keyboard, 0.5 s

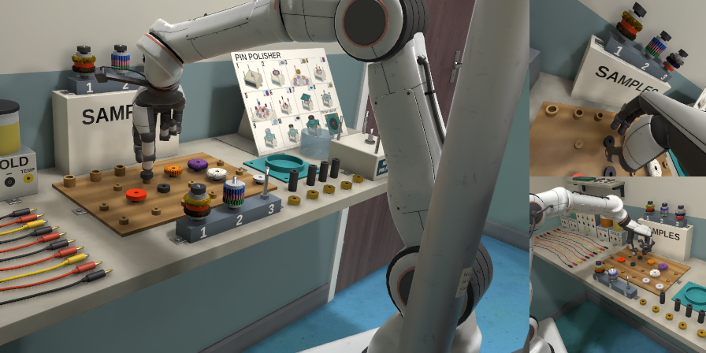R -217 406 1090, 1 100 0, -27 0 96, 34, tips 22 39 177, 33 95 178, 9 94 178, -14 57 94, -30 55 84. Base. Camera 463, 4 36 93, 100 -10 0

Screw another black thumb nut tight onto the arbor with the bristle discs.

> d1 f21 x10 thumb 0 9 -2 index 0 -4 -1 middle 0 -4 -1 ring 0 0 -3 little 0 0 -1
